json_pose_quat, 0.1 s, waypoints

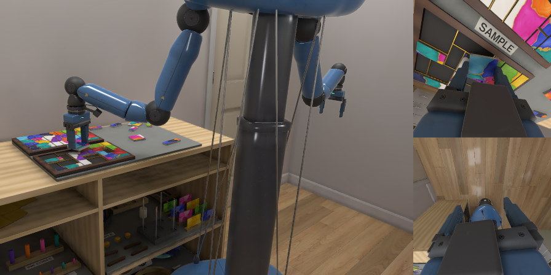R 403 -624 131, 0 0 -100, -78 -62 0, 94. L 212 621 60, 1 -1 -100, 79 -62 1, 60. Base. Camera -1180 497 532, 92 -26 -30, -25 -97 6
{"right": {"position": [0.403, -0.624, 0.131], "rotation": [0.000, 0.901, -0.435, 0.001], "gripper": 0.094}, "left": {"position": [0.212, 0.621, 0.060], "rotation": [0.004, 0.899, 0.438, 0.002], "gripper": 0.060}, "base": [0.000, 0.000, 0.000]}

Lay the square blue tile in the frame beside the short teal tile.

{"right": {"rotation": [-0.001, 0.901, -0.435, 0.001]}, "left": {"position": [0.169, 0.709, 0.059], "rotation": [0.000, 0.961, 0.276, -0.001], "gripper": 0.054}}
